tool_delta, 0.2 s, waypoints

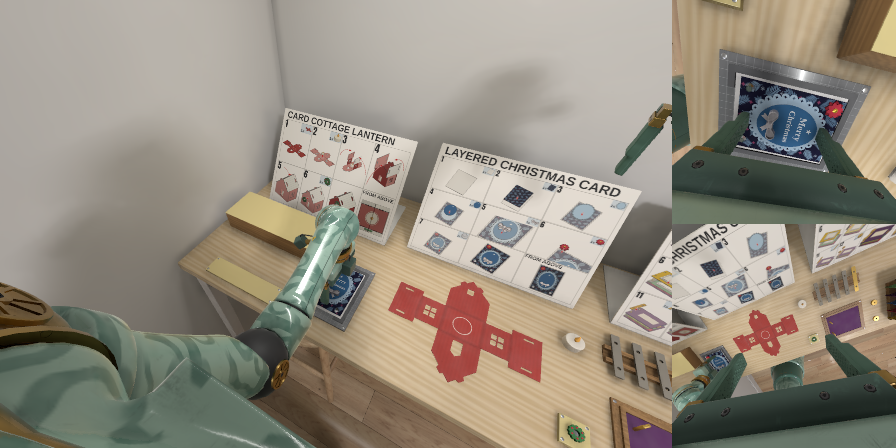R 461 241 315, 0 100 0, 79 0 -62, 110. L -2 636 407, -2 100 -3, 48 3 87, 93. Base. Head 29 46. Camera 659, 0 72 70, 100 0 0

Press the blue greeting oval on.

R500500500 L500500500500500500499
